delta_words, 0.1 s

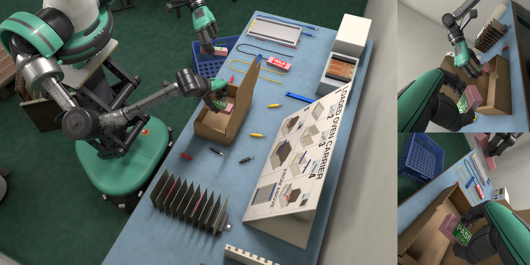R 42 850 704, 34 93 -14, 36 0 93, 31, tips 15 23 124, 23 70 125, 6 69 124, -10 43 56, -22 42 51. L 19 780 906, 41 84 -36, 1 39 92, 31, tips 16 -24 124, 23 -71 125, 7 -70 125, -10 -42 56, -22 -42 51. Base. Camera 961, -2 82 57, 100 3 0

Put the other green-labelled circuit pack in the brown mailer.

R right 11 down 36 near 3 tipright 1 close 15t499513497i500496499m500490496r500500500l501499500 L right 0 close 15t500487497i500505499m500507498r500500500l500500500 B500500500
